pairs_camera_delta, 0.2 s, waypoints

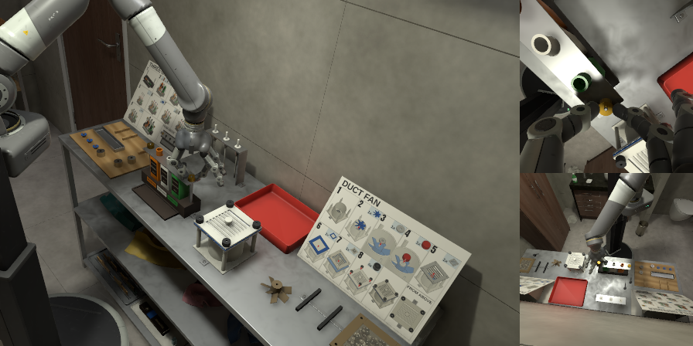R -225 3 1354, -13 81 58, 99 9 10, 19, tips 0 -22 175, 30 103 173, 0 19 177, -30 98 175. Base. Camera 978, 13 -81 -57

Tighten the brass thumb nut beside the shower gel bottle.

position x=-1 y=+0 z=+0 rotation rx=-3.9 ry=+22.8 rz=+15.8 grip=-15 thumb thumb_x=+0 thumb_y=+7 thumb_z=-3 index index_x=+0 index_y=-1 index_z=+1 middle middle_x=+0 middle_y=-12 middle_z=-5 ring ring_x=+0 ring_y=-3 ring_z=+1 | base forward=+0 left=+0 turn_left=+0.0
